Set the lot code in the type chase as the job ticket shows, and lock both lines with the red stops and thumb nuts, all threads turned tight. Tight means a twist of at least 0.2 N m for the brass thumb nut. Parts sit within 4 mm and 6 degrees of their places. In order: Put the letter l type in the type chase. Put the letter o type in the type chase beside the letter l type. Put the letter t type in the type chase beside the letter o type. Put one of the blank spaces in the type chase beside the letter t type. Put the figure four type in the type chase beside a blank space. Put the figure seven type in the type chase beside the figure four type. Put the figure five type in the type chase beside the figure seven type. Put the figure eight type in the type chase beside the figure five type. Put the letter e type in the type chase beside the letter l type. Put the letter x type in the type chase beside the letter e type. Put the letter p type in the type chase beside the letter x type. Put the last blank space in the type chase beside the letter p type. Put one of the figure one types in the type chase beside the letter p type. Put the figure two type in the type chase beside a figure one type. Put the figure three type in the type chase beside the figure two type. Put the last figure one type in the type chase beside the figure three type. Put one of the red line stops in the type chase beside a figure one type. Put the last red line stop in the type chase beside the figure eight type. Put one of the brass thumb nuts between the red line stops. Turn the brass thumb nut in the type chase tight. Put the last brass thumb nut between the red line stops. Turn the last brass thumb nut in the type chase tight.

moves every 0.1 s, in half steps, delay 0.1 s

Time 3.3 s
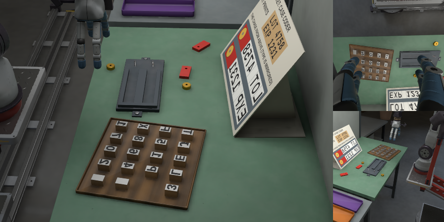C537 R456666540499600500504500600126t518426647i518574647m482574647r482426647e370570560

hold
R503502499500502500500t500504500i500496500m500496500r500504500
R505504494503506499500t500507500i500493500m500493500r500507500
R513508488504514500500t500510500i500490500m500490500r500510500
R518512482504520500500t500510500i500490500m500490500r500510500
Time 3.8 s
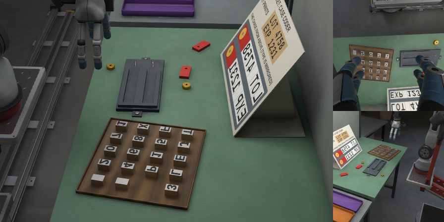C537 R457667539500600502509498600117t518433647i518567647m482567647r482433647e372569560

R526518475504526500500t500509500i500490500m500490500r500510500
R529518470507532499500t500507500i500489500m500489500r500511500
R534522468509536500500t500505500i500489500m500489500r500511500
R535522466509538500500t500505500i500489500m500489500r500511500
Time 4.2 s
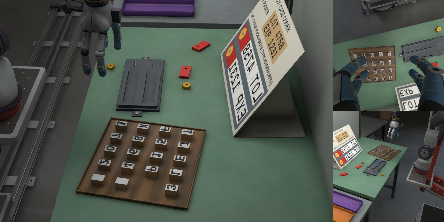C537 R463671533500600507530493595094t518443647i518554647m482554647r482446647e381569557

R537522467509538500500t500506500i500489500m500489500r500511500
R535522466511536501500t500507500i500489500m500489500r500511500
R535522466510536503500t500508500i500489500m500489500r500511500
R535522466510536503500t500509500i500489500m500489500r500511500
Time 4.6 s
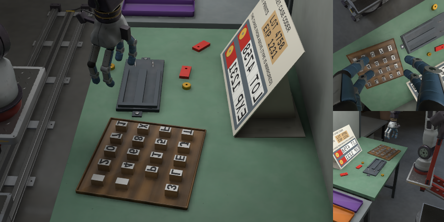C537 R471676526502599514554488583073t518451647i518541647m482541647r482459647e392571552

R535520466510536503500t500509500i500490500m500490500r500510500
R537520467510536503500t500509500i500495500m500495500r500505500
R533520470509536504500t500509500i500496500m500496500r500504500
R532520471509536504500t500506500
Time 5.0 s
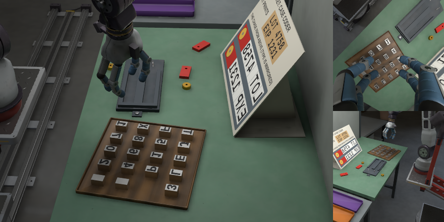C537 R478680520503598520574484565054t518463647i518533647m482533647r482467647e402573545

R532518471511536505500t500505500
R532518471511536505500t500502499i500497499m500497499r500503499
R530518471510536507500t500509498i500487497m500487497r500513497
R530518472510536507500t500502500i500499500m500499500r500500499
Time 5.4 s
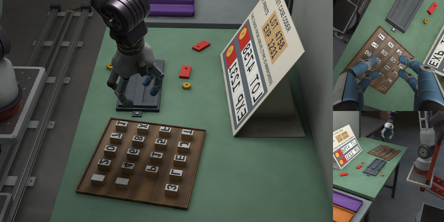C537 R484683515505597526588484545047t518467647i518530647m482530647r482470647e408576541

R529518474512536508500t500501500i500502500m500502500r500497500
R527518473512536508500t500498501r500494501
R528518476512536508500r500497501
R525518477511534510500
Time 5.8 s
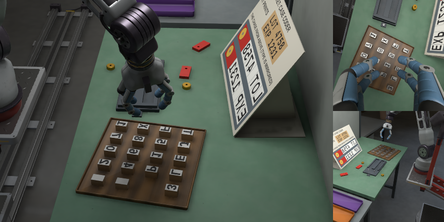C537 R490687509506594533598488517044t518469647i518530646m482530646r482470646e417581533

R525516477511534510500
R525516477511534510500
R525516477512534511500
R523518476512534513500
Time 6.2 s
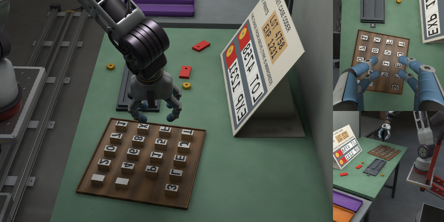C537 R496690505507592539600495492044t518469647i518530646m482530646r482469647e423585526

R531532466509526509500
R544552453
R545568451
R535568462
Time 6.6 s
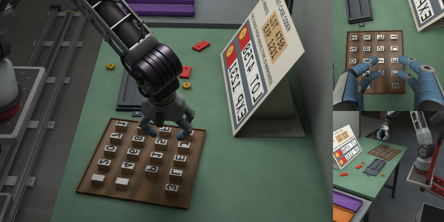C537 R504700496508591542598501480044t518469647i518530646m482530646r482469647e432595518

R521558477
R507544490
R501526498
hold
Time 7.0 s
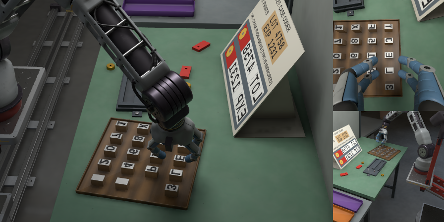C537 R506710493508591541598500480044t518469647i518530646m482530646r482469647e437600514

hold
hold
R500504500t500501500
R501524498t500504500i500497500m500497500r500504500
R503546495t500508500i500493500m500493500r500507500
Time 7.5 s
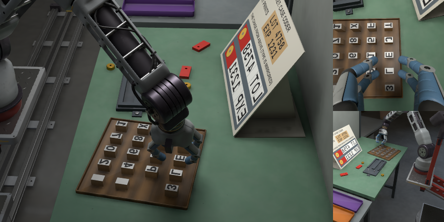C537 R506710493508591541598500480044t518470647i518530646m482530646r482469647e438601513

R502552496t500510500i500490500m500490500r500510500
R501540498t500511500i500489500m500489500r500512500
R500524500t500505500i500494500m500494500r500505500
R500514500t500505500i500496500m500496500
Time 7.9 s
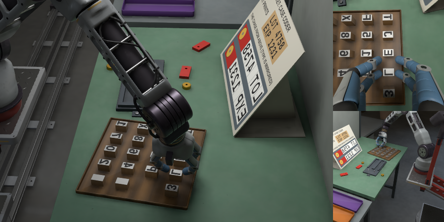C537 R506719493508591541598500480022t518482647i518520646m482521646r482479647e441605511

Rt500502499m500497499r500504498
Rt500505498i500494498m500492497r500510497
R500484500t500507497i500490496m500487496r500515495
R501462503t500507497i500489496m500485495r500516495
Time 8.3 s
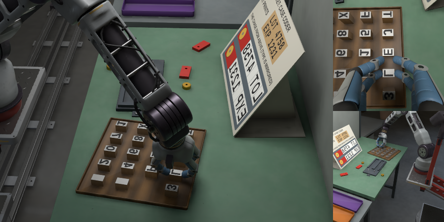C537 R506721493508591541598500480013t518486645i518515645m482521646r482479647e441605511

R497436514i500493497
R491426531i500497499
R484442559501498503500
R479470586501494507500
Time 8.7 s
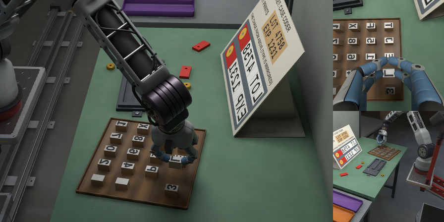C537 R505708497508591541598500480000t518492643i518507642m482521646r482480647e435597518

R478490601501492507500
R476496602502492505500
R476500602502494505500
R475500604501494507500
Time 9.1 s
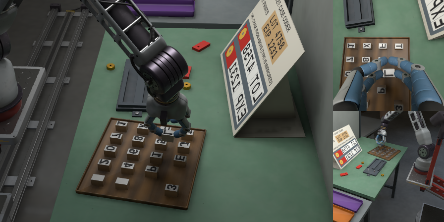C537 R500706517502591542599504485000t518492643i518507642m482521646r482480647e432590528

R475500604501494507500
R474500601502494505500
R474500601502494505500
R476500602502494505500
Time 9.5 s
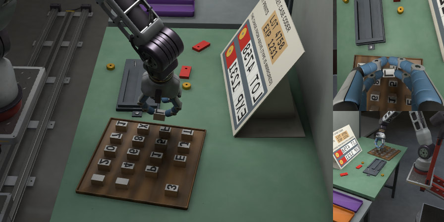C537 R495706538497591542599508490000t518492643i518507642m482521646r482480647e430586539

R476500602502494505500
R474502601502492505500
R476516593502494505500
R482532580502496505500
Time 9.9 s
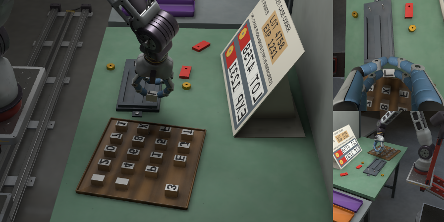C537 R489706560491590542599512495000t518492643i518507642m482521646r482480647e429583548

R489542548
R495542518
R500526500
hold
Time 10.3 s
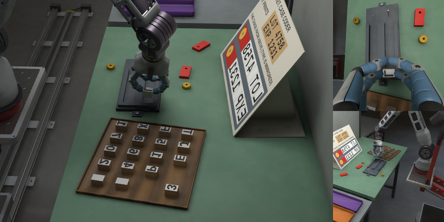C537 R487714568489590542599515496000t518492643i518507642m482521646r482480647e433586550

hold
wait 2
R500502500
R500508500
R502510501
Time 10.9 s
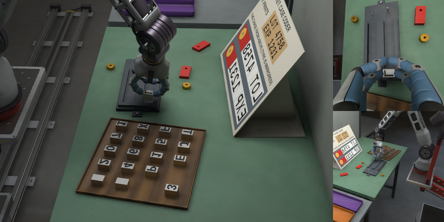C537 R487715568489590543599514496000t518492643i518507642m482521646r482480647e434586550

R504508500
R503506499501498498500
R497508496500498491500
R494508495499500484500
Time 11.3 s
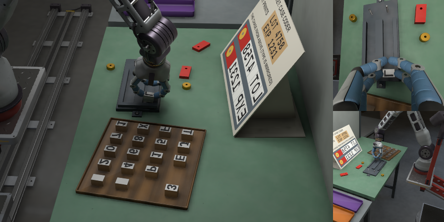C537 R487717568489590543599513497000t518492643i518507642m482520646r482480647e434587550

R493508496498500481500
R493508496500500482500
R495506497499500488500
hold
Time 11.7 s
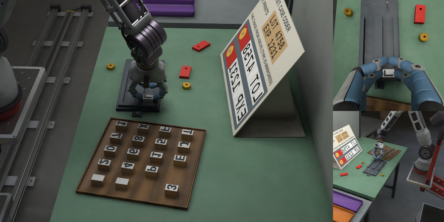C537 R486718567499591542600502496000t518492643i518507642m482520646r482479647e431585549

hold
hold
hold
Rt500497501i500503501m500489496r500512496
Rt500490503i500511503m500497499r500503498
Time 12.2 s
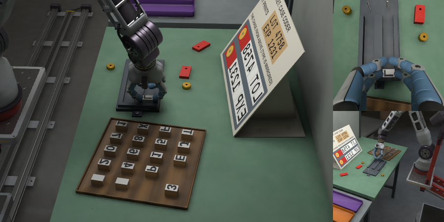C537 R486719567501591542600500496000t518491643i518507642m482520646r482480647e431585549

Rt500483503i500518504m500505500r500495500
Rt500484502i500518503m500507500r500493500
Rt500490501i500512502m500507500r500493500
Rm500504500r500494500
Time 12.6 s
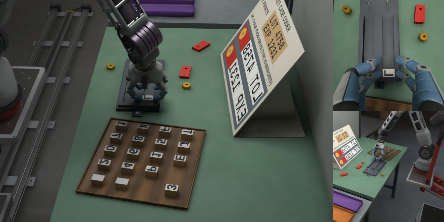C537 R486719567501591542600500496035t518474646i518525646m482526646r482474646e431585549

Rr500495500
hold
R500486500
R499466497
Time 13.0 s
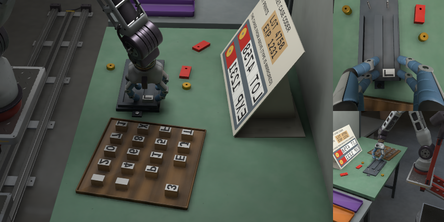C537 R486718567501591542600500496038t518473646i518527647m482528646r482470646e430584549

R488452474500502500500r500502500
R475454443500506500500
R464466415500508500500
R460486402500508500500r500502500
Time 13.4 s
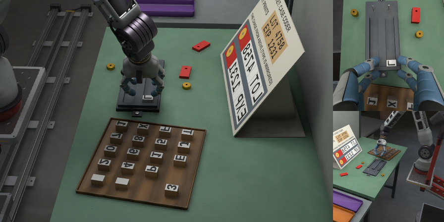C537 R482709557503591542600500493038t518473646i518527647m482528646r482471646e421580546

R456498395500508500500
R456500393500510500500
R457500393499510502500
R457502393499508502500
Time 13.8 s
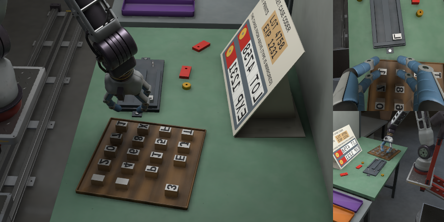C537 R473708535506590542599500486038t518473646i518527647m482528646r482473646e416579537

R457508398499508502500
R458518401497508501500
R472532427497506501500
R487542464
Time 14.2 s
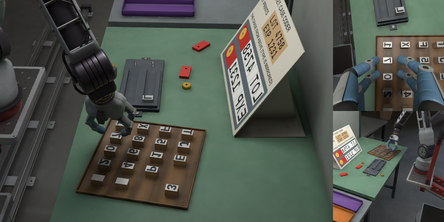C537 R465712515508591542598500481038t518473646i518527647m482528646r482473646e414581527

R498534490
R498516499
hold
hold
